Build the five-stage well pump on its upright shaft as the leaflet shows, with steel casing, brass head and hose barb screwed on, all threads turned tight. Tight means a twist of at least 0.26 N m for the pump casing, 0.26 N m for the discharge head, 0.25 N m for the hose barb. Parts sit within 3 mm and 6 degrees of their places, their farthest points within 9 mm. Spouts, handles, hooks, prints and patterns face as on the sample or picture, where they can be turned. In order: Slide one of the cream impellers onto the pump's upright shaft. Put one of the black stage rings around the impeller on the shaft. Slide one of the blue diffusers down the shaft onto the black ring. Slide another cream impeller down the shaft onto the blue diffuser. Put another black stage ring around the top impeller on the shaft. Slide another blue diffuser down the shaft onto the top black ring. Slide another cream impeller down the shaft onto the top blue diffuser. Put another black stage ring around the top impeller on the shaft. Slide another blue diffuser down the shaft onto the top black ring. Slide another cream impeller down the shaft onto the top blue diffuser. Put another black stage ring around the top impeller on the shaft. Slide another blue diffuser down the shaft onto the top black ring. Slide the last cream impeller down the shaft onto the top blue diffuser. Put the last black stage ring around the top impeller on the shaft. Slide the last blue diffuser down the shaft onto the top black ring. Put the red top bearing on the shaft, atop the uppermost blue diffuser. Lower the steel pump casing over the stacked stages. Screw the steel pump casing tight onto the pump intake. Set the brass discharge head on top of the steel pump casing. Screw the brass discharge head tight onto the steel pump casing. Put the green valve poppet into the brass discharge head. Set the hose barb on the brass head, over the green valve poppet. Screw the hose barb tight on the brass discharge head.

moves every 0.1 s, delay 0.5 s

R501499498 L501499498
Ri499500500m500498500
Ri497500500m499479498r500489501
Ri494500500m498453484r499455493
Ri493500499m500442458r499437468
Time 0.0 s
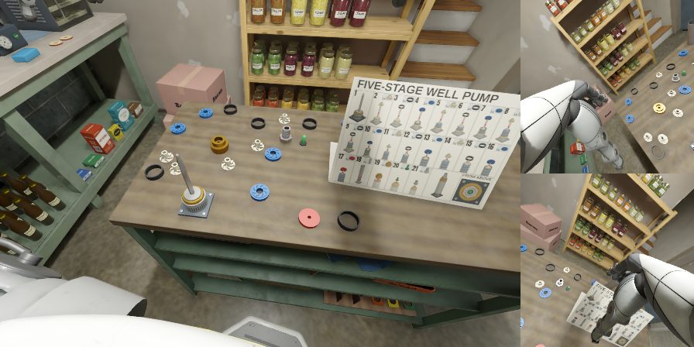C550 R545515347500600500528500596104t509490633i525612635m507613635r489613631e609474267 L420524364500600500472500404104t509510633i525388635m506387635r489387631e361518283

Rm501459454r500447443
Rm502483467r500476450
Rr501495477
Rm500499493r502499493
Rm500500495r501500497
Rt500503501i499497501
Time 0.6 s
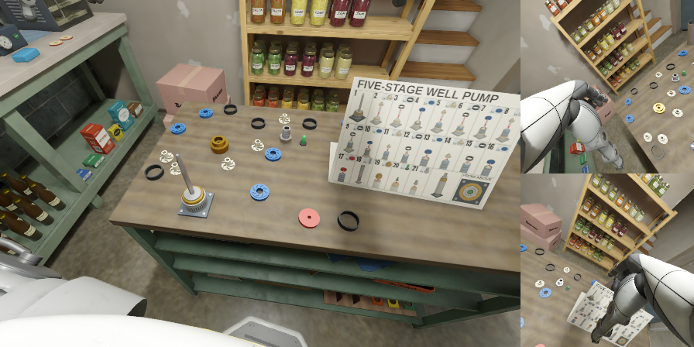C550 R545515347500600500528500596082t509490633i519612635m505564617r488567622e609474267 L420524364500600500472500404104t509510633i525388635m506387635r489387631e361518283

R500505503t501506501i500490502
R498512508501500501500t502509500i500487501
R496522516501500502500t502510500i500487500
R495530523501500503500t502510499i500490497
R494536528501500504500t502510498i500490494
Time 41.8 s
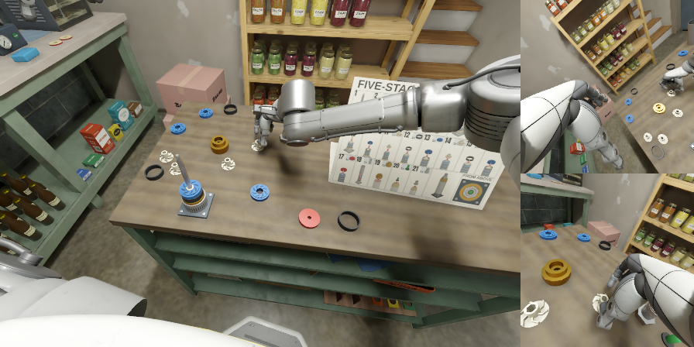C550 R499617387472596494481500598019t516526622i517576624m507547580r489543571e588541314 L420524363500600500472500404104t509510633i525388635m506387635r489387631e361518282

R501511498
R500510498t500502500i500498500e497507502
R500507499t500503499i500498499m500500499
R500504499t501506499i501495499m500500497r500500497
R501503498t500502500i500498500m499500500r500501500
Rt500504501i500496501m500500501r500500501
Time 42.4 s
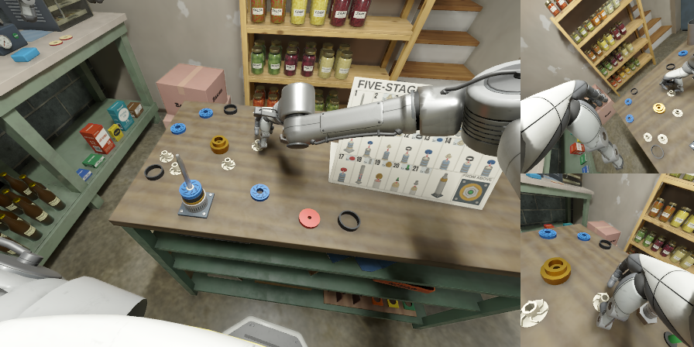C550 R499619387471596494481500598019t516526622i517576624m507547580r489543571e588543314 L420524363500600500472500404104t509510633i525388635m506387635r489387631e361518283

R501500499t500504501i500496501
hold
Rt501505500i501495500
Rt501506500i501494500
hold
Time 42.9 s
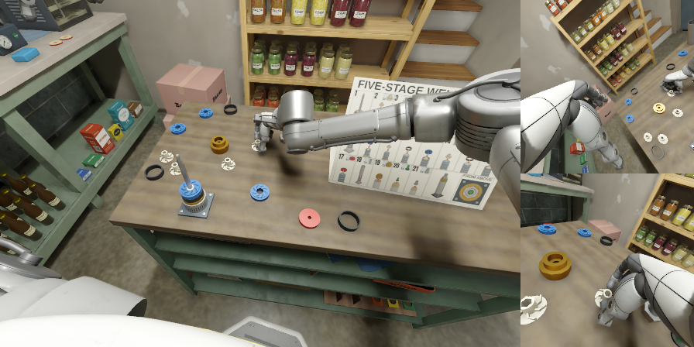C550 R499623387471596494481500598013t516531622i518572623m507547578r489544570e587546314 L420524363500600500472500404104t509510633i525388635m506387635r489387631e361518282

Rt500501499i500499499
Rt500504498i500496497m500500499r500500499
Rt501507497i501493496m500500497r500500497
Rt500508498i501492497m500500496
Rt500508497r500500497
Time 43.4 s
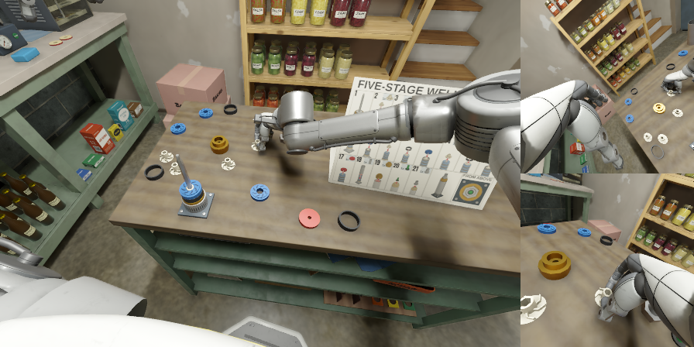C550 R499624387471596494481500598004t517536623i519567624m507547580r489543572e587546314 L420524363500600500472500404104t509510633i525388635m506387635r489387631e361518282

R501498498t500507498m500500497r500500497
R501491498t500507498m500500497r500500497
R500482498t500507498m500500497r500500497
R496470493t500507498m500500497r500501497
R491462485e499473499
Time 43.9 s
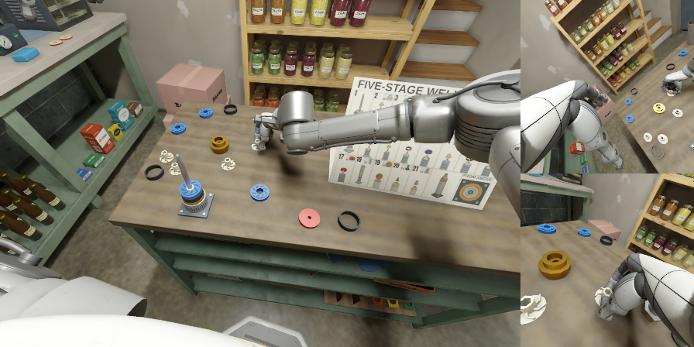C550 R499624387471596494481500598002t518538622i519565623m507547577r489543569e587546314 L420524363500600500472500404104t509510633i525388635m506387635r489387631e361518282

R484460476500501500500t500507498m500500497r500501497e498470498
R479462468e496472498
R476465464500501500500t500507498m500501497r500501498e494474498
R475467462500501500500t500507497r500501498
R474468462499501500500
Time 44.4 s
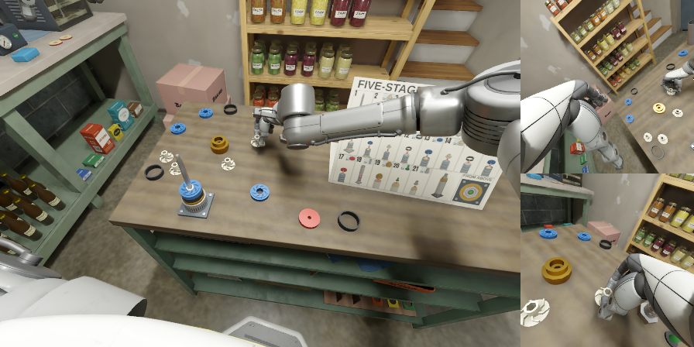C550 R498617386471595494481500598002t518538622i518565624m507547573r489544565e588542314 L420524363500600500472500404104t509510633i525388635m506387635r489387631e361518282

R474468461499501500500
R474468461t500507498r500501500e483474498
R474469461e480472497
R474469462499501500500t500507498e479473496
R474469462t500507498e477473495
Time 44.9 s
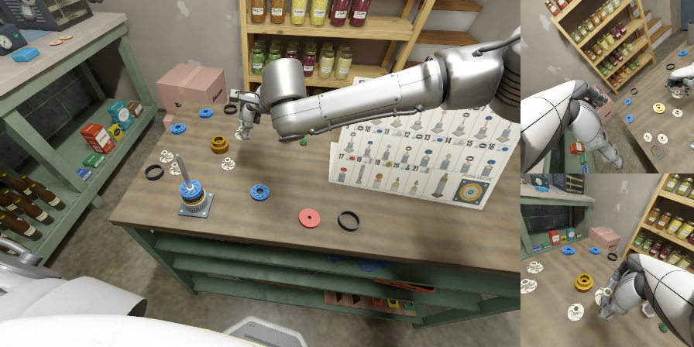C550 R487597370471595496483499599002t518538622i518565624m507548568r489545561e587527313 L420524363500600500472500404104t509510633i525388635m506387635r489387631e361518283

R474470461500501500500t500507498
R475474461500501500500t500507498
R477487466t500507498
R481500472499501500500t500507498
R489510483t500507498
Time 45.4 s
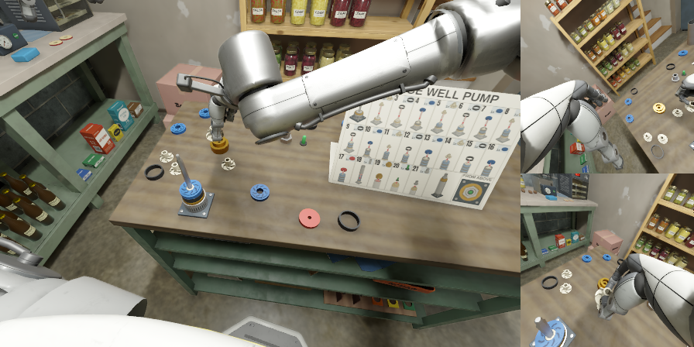C550 R473581350470595496485500599002t518538622i518565624m507548568r489547560e579513311 L420524363500600500472500404104t509510633i525388635m506387635r489387631e361518283

R496513492500500500500t500507498e491506503
R500509497t500507498
Rt500507498
Rt500507498
Rt500507497
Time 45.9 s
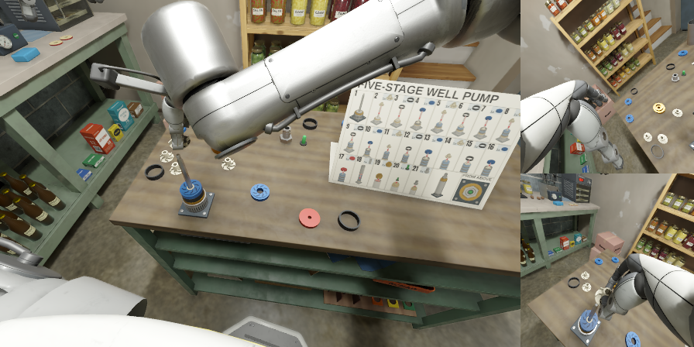C550 R460572332470595496487500599002t518538622i518565624m507548568r489547560e567504310 L420524363500600500472500404104t509510633i525388635m506387635r489387631e361518283

R501499499500499500500t500507497
R501499499501494501500t500507498
R502500499501490501500t500507498
R502502499501492501500t500507498
R501503499t500507498
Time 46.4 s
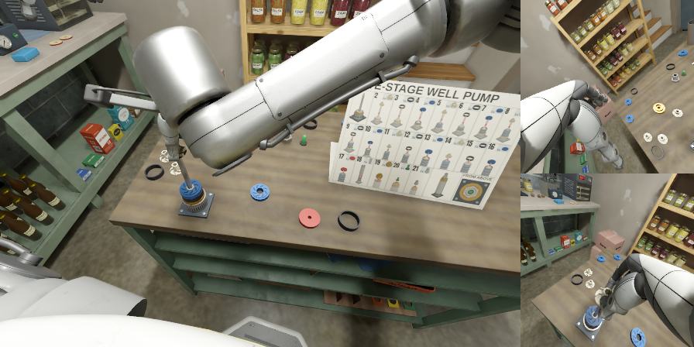C550 R459575330470595496487500599002t518538622i518565624m507548568r489547560e564506310 L420524363500600500472500404104t509510633i525388635m506387635r489387631e361518282

R500504499t500507498
R500505498t500507498
R501505498t499507498
R501504499t499507498
R501504499t499507497
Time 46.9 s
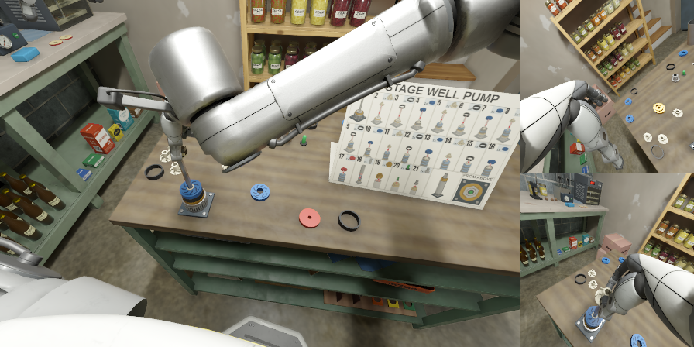C550 R459576330470595494477499597002t518538622i518565624m507548568r489547560e568508311 L420524363500600500472500404104t509510633i525388635m506387635r489387631e361518282

R501504498t499507497
R501504498t499507497
R500504499t499507498
R501504499t499507498
R501504499t499507498
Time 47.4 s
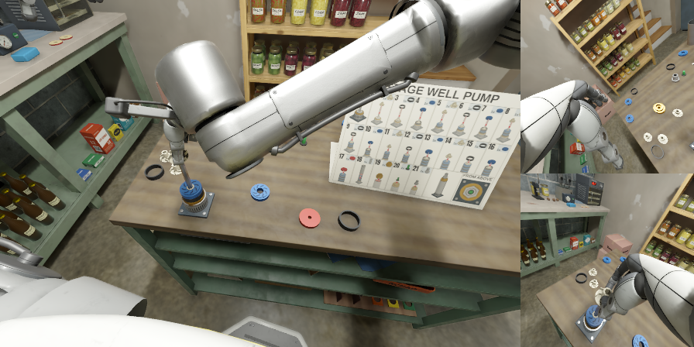C550 R459579330470595494477499597003t518538622i518565624m507548568r489547560e568510312 L420524363500600500472500404104t509510633i525388635m506387635r489387631e361518283

Rt499507498
Rt499507498
Rt499507498
Rt499507498
R501500498t499507498
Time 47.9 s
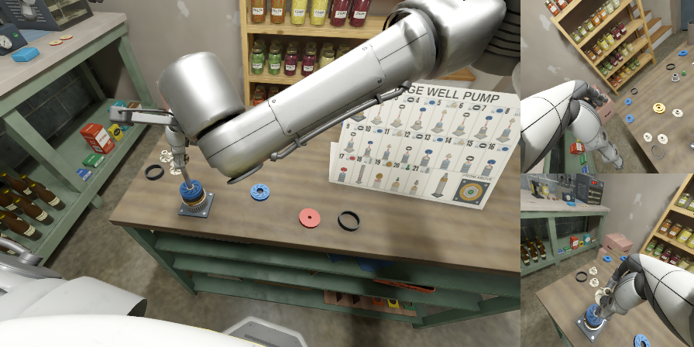C550 R459581330470595494477499597002t518538622i518565624m507548568r489547560e568512313 L420524363500600500472500404104t509510633i525388635m506387635r489387631e361518283

R501502498t499507497
R501506499t499507497
R501512499t499507498e497508503
R501519498t499507498e496512504
R500526498t499507498
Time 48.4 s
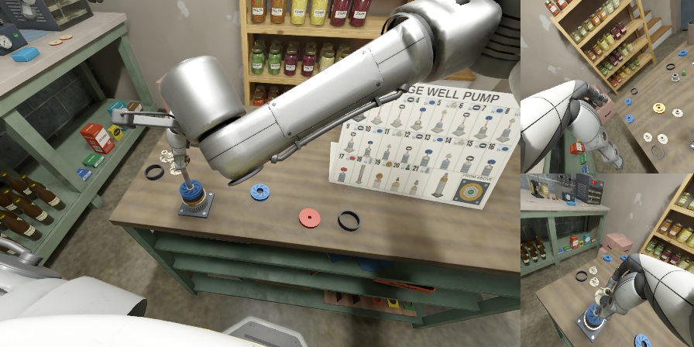C550 R459582330470595494477499597003t518538622i518565624m507548568r489547560e568513313 L420524363500600500472500404104t509510633i525388635m506387635r489387631e361518283

R501532499t499507498
R501531499t499507498
R501527498t499507498
R501519498t499507497
R500512498t499507497e498509502
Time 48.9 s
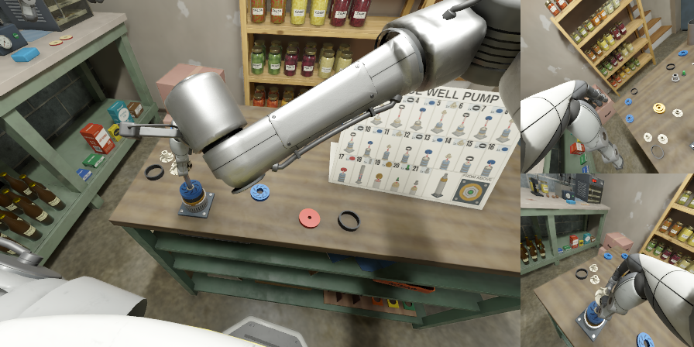C550 R459588330470595494477499597002t518538622i518565624m507548568r489547560e567516314 L420524363500600500472500404104t509510633i525388635m506387635r489387631e361518283

R500505498t499507497
R501501499t499507498
R501500499t499507498
Rt499507498
Rt499505498i501494497
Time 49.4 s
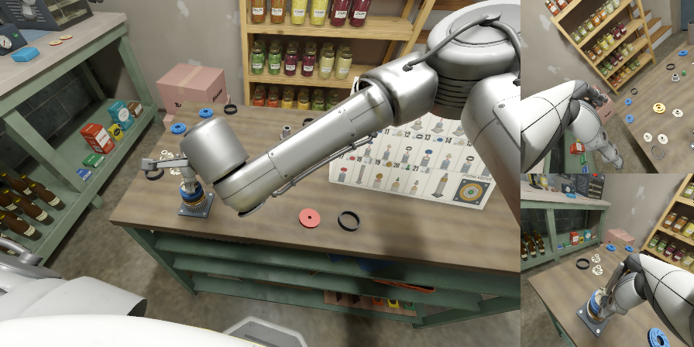C550 R459603330470595494477499597002t518538622i518565624m507548568r489547560e566530317 L420524363500600500472500404104t509510633i525388635m506387635r489387631e361518282

Rt500502499i501498499
Rt500499500i500501500
hold
Rt500499500
Rt500499500i500501500
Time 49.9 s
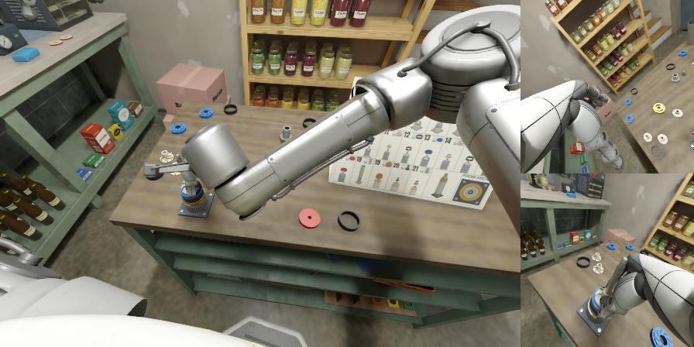C550 R459604330470595494477499597002t518538622i518565624m507548568r489547560e565530317 L420524363500600500472500404104t509510633i525388635m506387635r489387631e361518283

Rt499497500i499503500
Rt499493500i499507500m500499503r500499503
Ri499507500m500500506r500499506
Ri499506500m500500506r500499506
R501498499t500497500m500500507r500499506
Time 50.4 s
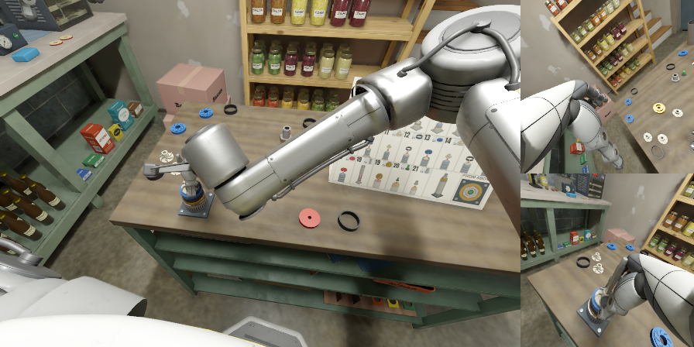C550 R459604330470595494477499597005t517536622i518567624m507548568r489547560e565530317 L420524363500600500472500404104t509510633i525388635m506387635r489387631e361518283

R501491499m500499506r500498505
R501482499t500499500i500499500
R501471498i500497500m500500502r500499502e500476495
R500462498t500497500i500501500e501469493
R500458498t499493500i499505500m500500501e503468492
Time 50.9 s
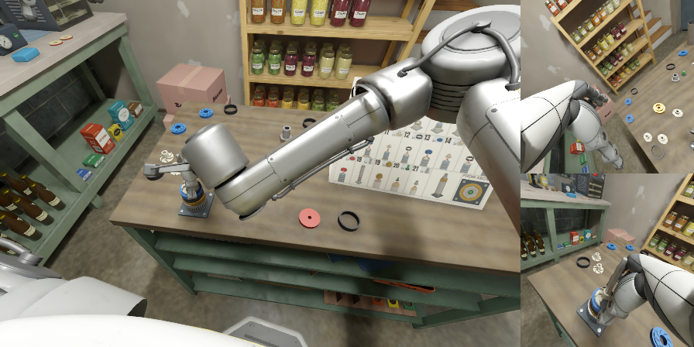C550 R459604330470595494477499597015t516530622i517574623m507548573r489545566e565530317 L420524363500600500472500404104t509510633i525388635m506387635r489387631e361518283

R501456499t498491500i499509500e503467490
R502457500500497500500t498489504i499510504e506468489
R505460502500494500500t498489507i500511507e512473489
R517473509500489500500t498491506i500507506e526484490
R531487517500484500500t499494504e540497491
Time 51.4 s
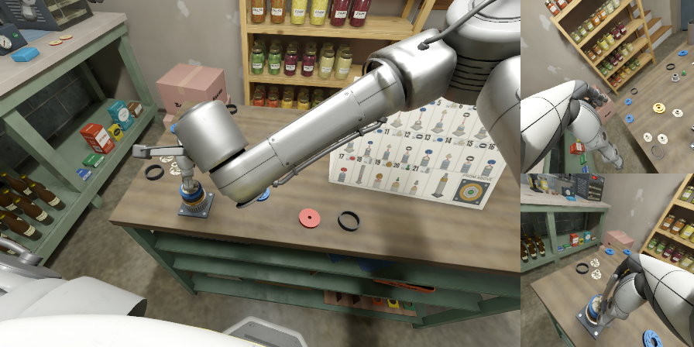C550 R459593330470595494477499597017t516528622i517574624m507547579r489543571e566521315 L420524363500600500472500404104t509510633i525388635m506387635r489387631e361518282

R542499523500482500500t500499501
R547507524500483500500t500501500
R547513523500485500500
R547515520500486499500
R548517518500486499500
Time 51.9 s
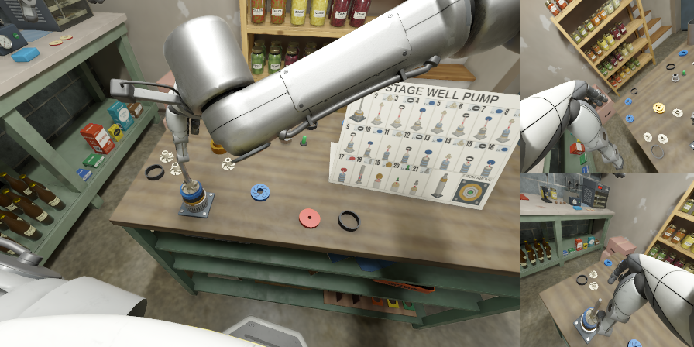C550 R462573332471595491468499595040t513512628i516589630m507547580r489543571e574506310 L420524363500600500472500404104t509510633i525388635m506387635r489387631e362518283

R548518515500486500500e527505489
R549519510500486500500e527509489
R550519504501485499500
R550519496501485499500
R550520490500485499500
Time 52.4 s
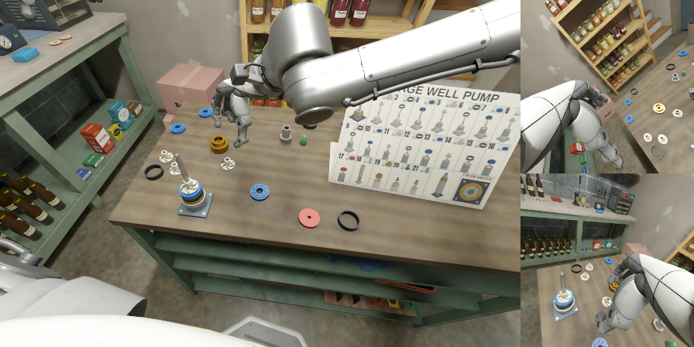C550 R486577344475595483441499581040t513512629i516590631m507547580r489543571e596510304 L420524363500600500472500404104t509510633i525388635m506387635r489387631e361518282

R548520482500484499500
R545519476500484499500e529524482
R542518471499485499500e527520480
R540518468499486499500
R539519467500486499500
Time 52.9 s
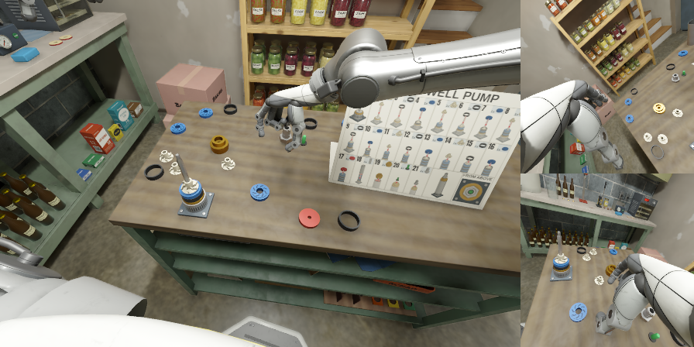C550 R512587349480595478422498563040t513512629i516590631m507547580r489543571e614518297 L420524363500600500472500404104t509510633i525388635m506387635r489387631e361518283

R538520466500485499500
R535523465499484499500e517516480
R531526467499484499500e513514484
R525527473500485499500
R518526480500487499500
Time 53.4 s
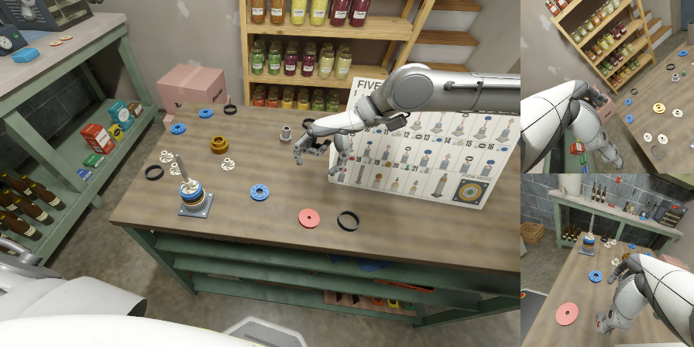C550 R536598336487595473408499540040t513512629i516590631m507547580r489543571e631531285 L420524363500600500472500404104t509510633i525388635m506387635r489387631e361519283

R510523488499490499500
R504517494499493499500
R502509497500496499500
hold
hold
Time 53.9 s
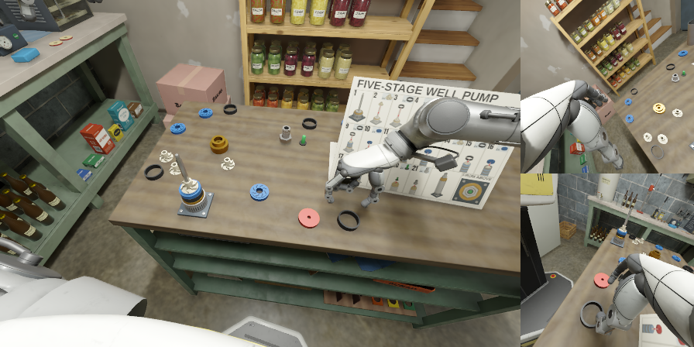C550 R554611320495596472401499514040t513512629i516590631m507547580r489543571e641540274 L420524364500600500472500404104t509510633i525388635m506387635r489387631e361519283

hold
R500504500
R500509500
R500511500
R500511499t501502498i500498498
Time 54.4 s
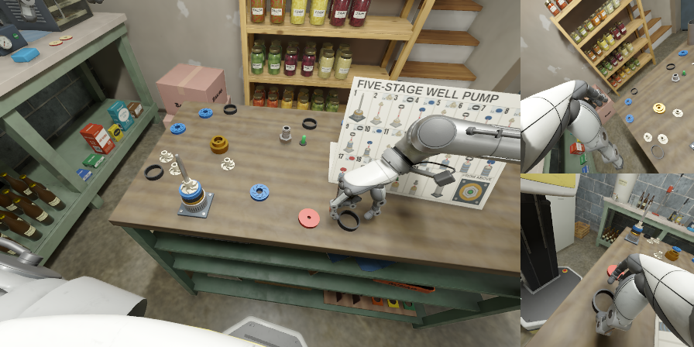C550 R557619317499596471400500503040t513512629i516590631m507547580r489543571e641545275 L420524363500600500472500404104t509510633i525388635m506387635r489387631e361519283

R500508498t501505495i500495495
R500504499
R500503499t501504496i500496495
R501503499t501503497i500496497
R501502499i500495498
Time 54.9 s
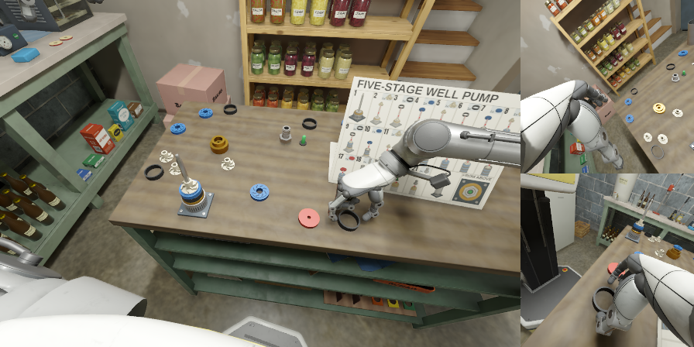C550 R556622317499596471400500503040t513512629i516590631m507547580r489543571e640547275 L420524364500600500472500404104t509510633i525388635m506387635r489387631e361519283

R501501498t500500502i500499500
Rt500503504i501496500m500500498r500500499
Rt500508503i501493499m500500496r500500497
Rt500510501i501491498
Rt500510499i501489497m500500497r500500497
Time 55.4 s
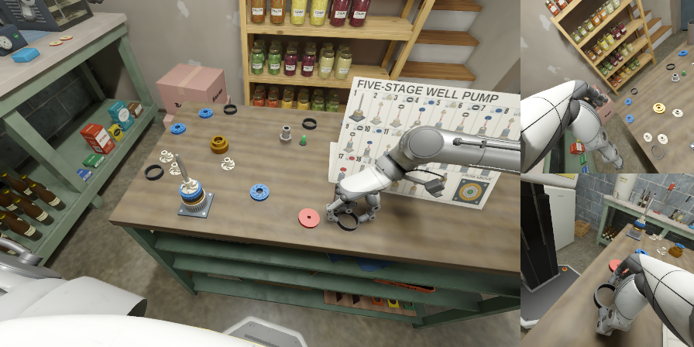C550 R556625317499596471400500503031t514518623i516583624m507547580r489543571e640549276 L420524363500600500472500404104t509510633i525388635m506387635r489387631e361519283

R500502498500500500500t501511496m500500497r500500497
Rt501511496m500500497r500500497
Rt501511497m500500497r500500497
Rt500510498m500500497r500501497
R501500499t500510499m500500497r500501497
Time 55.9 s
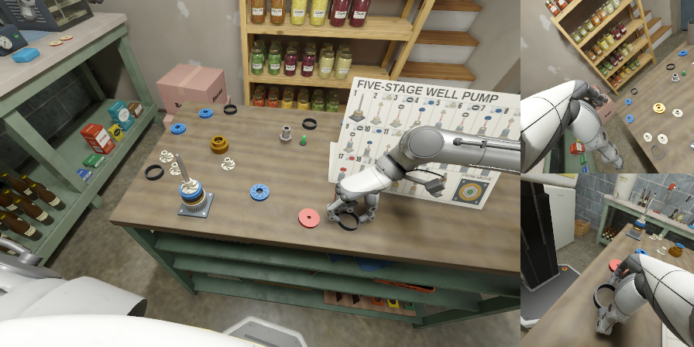C550 R557625317499596471400500503030t514518626i517581624m507547577r489543569e640549276 L420524364500600500472500404104t509510633i525388635m506387635r489387631e361519283

R501496499t500510499m500500497r500501497
R501488499t500510499m500501497r500501498e500491502
R495478499t500511498
R486469500t500511498m500501498r500502499
R475465502t500511498m500501499
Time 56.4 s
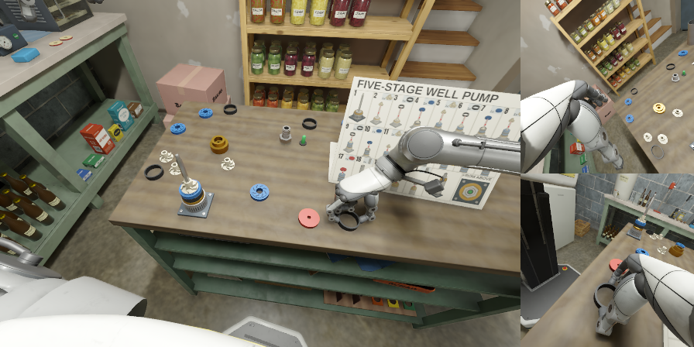C550 R556626317499596471400500503029t514518623i517580623m507547572r489544564e640549276 L420524364500600500472500404104t509510633i525388635m506387635r489387631e361519283

R464466504t500511498
R457469505t500511498e477483527
R454472506t500511498
R453474505t500511498
R453475504t500511498
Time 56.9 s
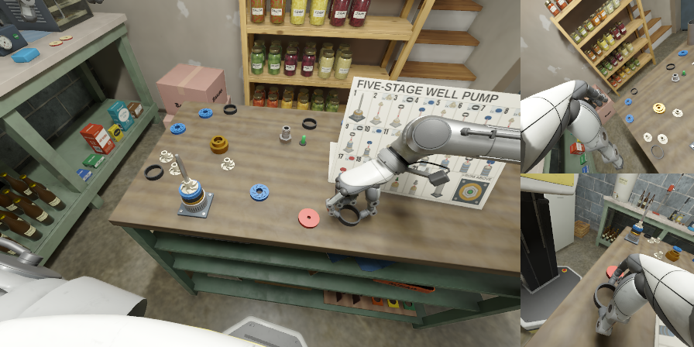C550 R554617317499596471400500503030t514518624i517580623m507548568r489546561e639544277 L420524363500600500472500404104t509510633i525388635m506387635r489387631e360519283

R453475504t500511498e466487528
R453475505t500511499e465485526
R453476505t500511499e464487524
R453476505t500511498e463489522
R453475505t500511498e461487520
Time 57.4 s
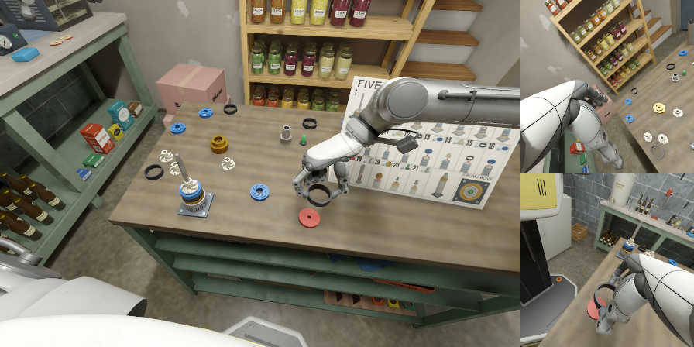C550 R531601320500596471400501503030t514518623i517580623m507549568r489547560e627535290 L420524363500600500472500404104t509510633i525388635m506387635r489387631e361518283

R452475505t500511498i501491498e458487519
R453476504t500511498e457488517
R453476504t500511498e457488514
R453477505t500511498e454490513
R452479505t500511498e453492511
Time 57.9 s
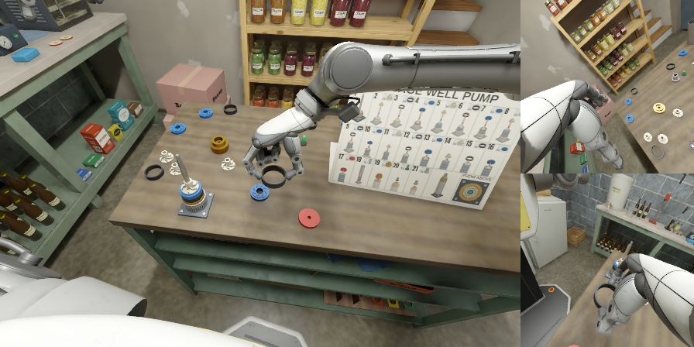C550 R505588324500596470400501503030t514518624i517580623m507549568r489547560e609527303 L420524363500600500472500404104t509510633i525388635m506387635r489387631e361518283

R452486505t500511498e452497510
R453497505t500511499e454503508
R464512503t500511499e463510507
R483529501t500511498e481517506
R497540500t500511498e494523506
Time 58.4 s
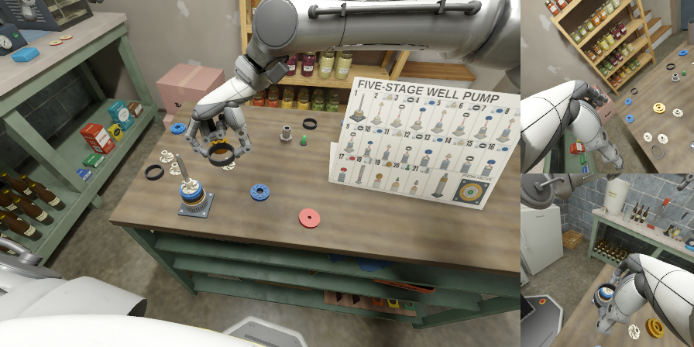C550 R479576327500596470400501503030t514518623i517580624m507549568r489547560e585520311 L420524363500600500472500404104t509510633i525388635m506387635r489387631e361518283

R502543499t500511498e499524505
R502541499t500510498e496523505
R501538498500500500500t500510498e496523504
R500531498t500511498e496519503
R501522499t500511498
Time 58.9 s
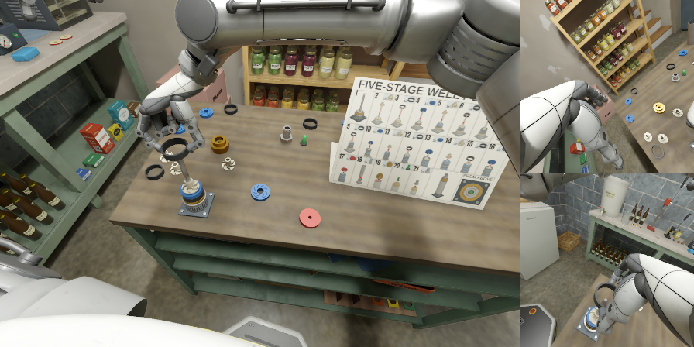C550 R459578330500595470400501503030t514519624i517580624m507549568r489547560e566522315 L420524363500600500472500404104t509510633i525388635m506387635r489387631e362518282

R501513499t500511498
Rt500510498
R501500498t500510498
Rt500510499
Rt500511499
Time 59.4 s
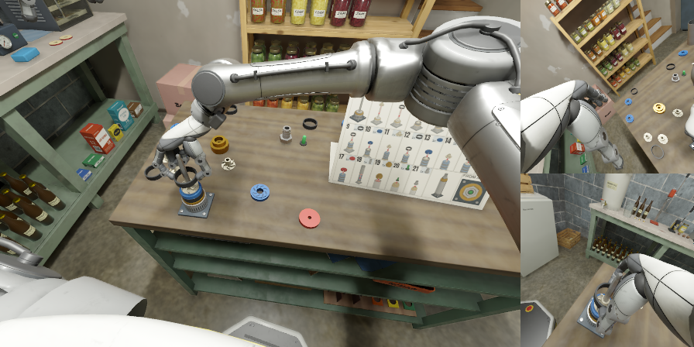C550 R458600330500595470400501503030t514519623i517581624m507549568r489547560e565533317 L420524363500600500472500404104t509510633i525388635m506387635r489387631e361518282

R501499499t500511499
R501499499501500501500t500511498
R501501499501500502500t500511498
R501503499t500511498
R501503499t500511498
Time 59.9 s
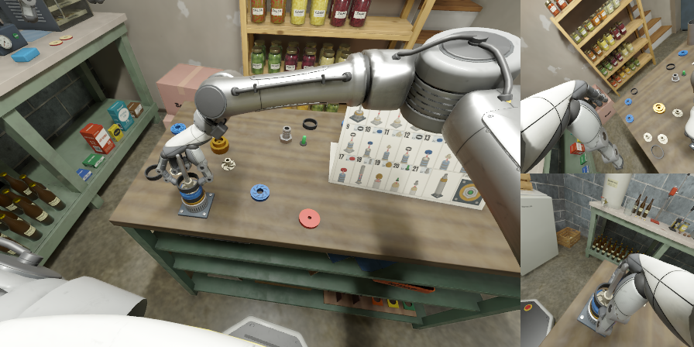C550 R458603330500595470400501503030t514519623i517581624m507549568r489547560e565535318 L420524363500600500472500404104t509510633i525388635m506387635r489387631e361518283

R501503498t500511498
R500504498t500511498
R500504499t500511498
R501503499t500510498
R501503498t500510498
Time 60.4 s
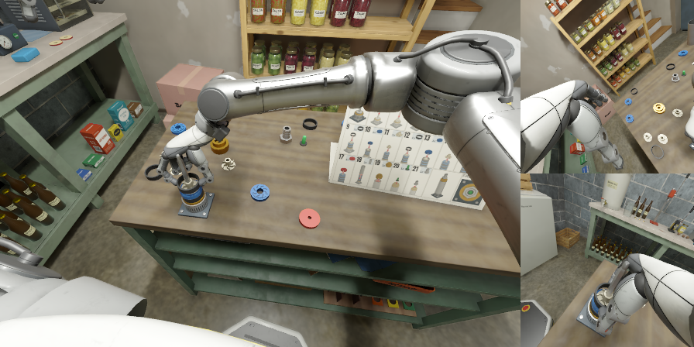C550 R459604330498596471400499503030t514519624i517581624m507549568r489547560e565536318 L420524363500600500472500404104t509510633i525388635m506387635r489387631e361518283

R501503498t500510498
Rt500511498
Rt500511498
Rt500510499
Rt500510499
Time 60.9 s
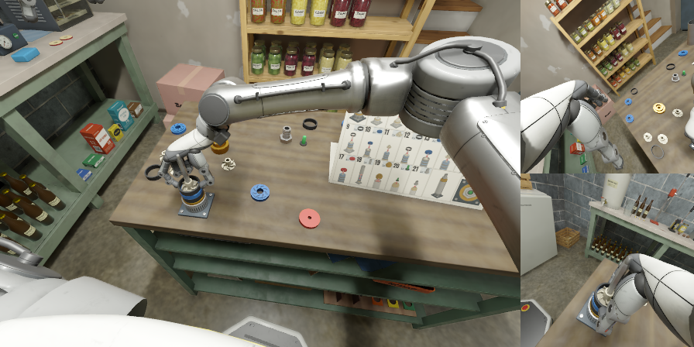C550 R459607330498596471400499503030t514519623i517581624m507549568r489547560e565538318 L420524363500600500472500404104t509510633i525388635m506387635r489387631e361518283

Rt500510499
Rt500511498 Li499500500m500503500
R501500499t500511498 Li497500500m499521497r499514501
Rt500511498 Li494500500m499551481r499542493
Rt500510499 Li493500500m500558455r500565465
Rt500510499 Lm501540451r501551445
Rt500510498 Lm501514466r502525454
Rt500511498
